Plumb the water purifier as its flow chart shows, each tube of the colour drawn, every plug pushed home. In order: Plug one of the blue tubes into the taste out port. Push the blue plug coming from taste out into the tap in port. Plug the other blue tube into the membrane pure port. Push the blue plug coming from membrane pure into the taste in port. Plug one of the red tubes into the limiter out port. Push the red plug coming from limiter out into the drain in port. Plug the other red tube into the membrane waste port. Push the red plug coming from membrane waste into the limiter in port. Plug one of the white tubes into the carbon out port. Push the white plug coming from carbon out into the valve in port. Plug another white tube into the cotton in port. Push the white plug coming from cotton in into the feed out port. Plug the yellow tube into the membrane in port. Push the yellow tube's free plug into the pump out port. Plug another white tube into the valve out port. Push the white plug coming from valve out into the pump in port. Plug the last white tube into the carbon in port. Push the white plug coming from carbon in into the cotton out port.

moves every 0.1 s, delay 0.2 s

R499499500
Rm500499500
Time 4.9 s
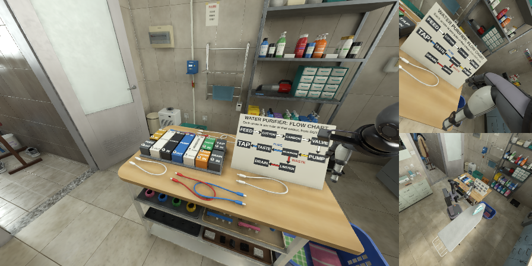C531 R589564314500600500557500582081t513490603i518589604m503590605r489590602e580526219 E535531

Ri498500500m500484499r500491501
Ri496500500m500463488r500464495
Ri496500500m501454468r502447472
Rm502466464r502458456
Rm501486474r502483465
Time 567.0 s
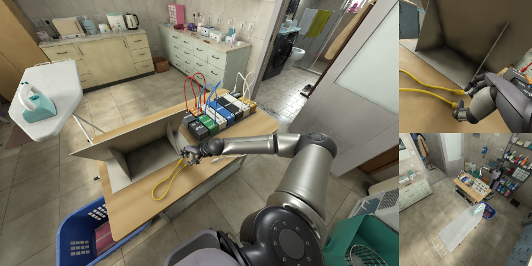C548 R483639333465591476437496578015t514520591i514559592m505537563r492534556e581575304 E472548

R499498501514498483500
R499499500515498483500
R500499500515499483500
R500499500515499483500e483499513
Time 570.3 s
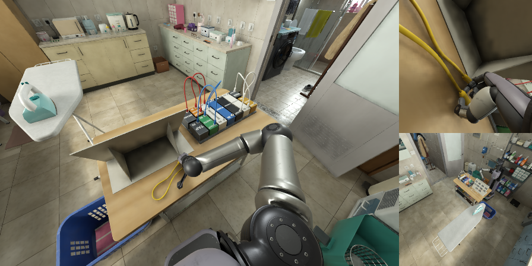C548 R484652334517596520435496576005t514525591i515549592m505537562r492534556e560578318 E472548

Rt500506498i501494498m500500497
Rr500500498
Ri501493497m500500497r500500498
Rt501506498r500500498
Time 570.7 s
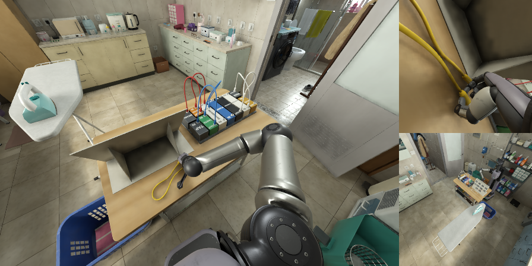C548 R484652334517596520435496576004t515526590i515548592m505537558r492534553e560578318 E472548

hold
Rt501508497i501492496m500500498r500500498
R500495499t502514493i503487492
R500490499t502517491i503484489m500501498r500501498
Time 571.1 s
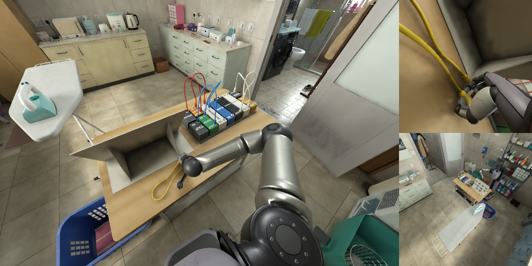C548 R484652334517596520435496576004t514526590i515547592m505537556r492534550e560578318 E472548

R500481499497501500500t502517491
R501474500494501501500t502518491i503483489r500501499
R503468501489502501500i503483489r500501499
R504467501486503502500
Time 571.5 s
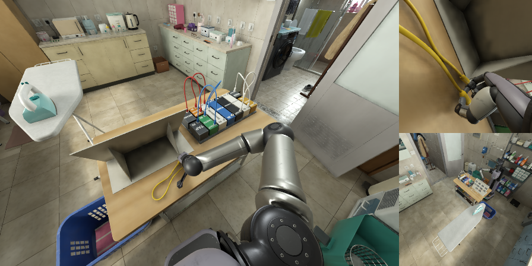C548 R484649333517597519435496576003t514527590i516547592m505538553r492535548e561577317 E472548

R504476501488502502500
R501486500
hold
hold
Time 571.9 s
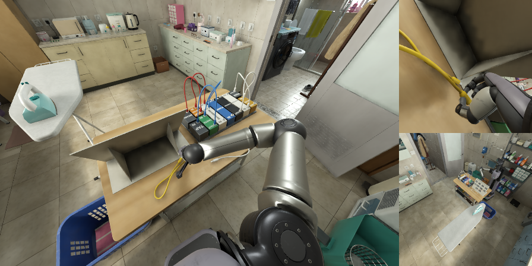C548 R485639334515599505437506577003t513527590i516547592m505538553r492536547e566571315 E472548

hold
R500500499
hold
R500498499498501500500
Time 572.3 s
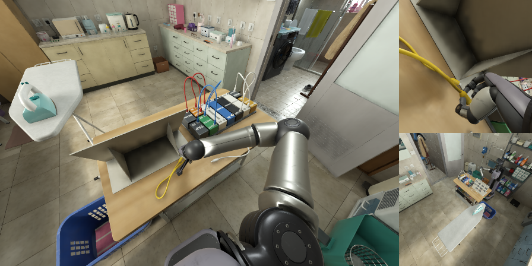C548 R485638333515599503437507577003t513527590i516547592m505538553r492536547e566571315 E472548

R502488500492502502500
R504476501485503503500
R507467502480504505500
R507463501478504505500t504517491i504483487m500500499e515494490
